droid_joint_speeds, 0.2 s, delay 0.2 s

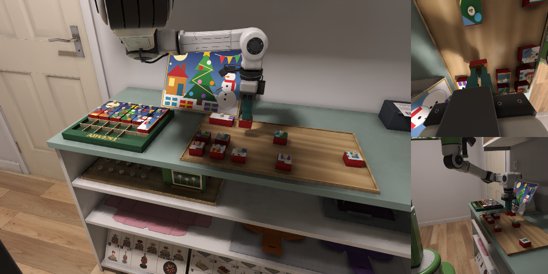R joints -35 67 95 112 -67 -94 12, 676 -164 92, 0 0 -100, -100 -2 0, 12. Torso joints 455. Base. Camera -86 -238 467, 82 23 -52, 27 -96 0

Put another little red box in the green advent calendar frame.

[-0.59, 0.11, 0.13, 0.31, -0.07, 0.05, 0.25, 1.00, -0.002, 0.000, 0.000, 0.00]
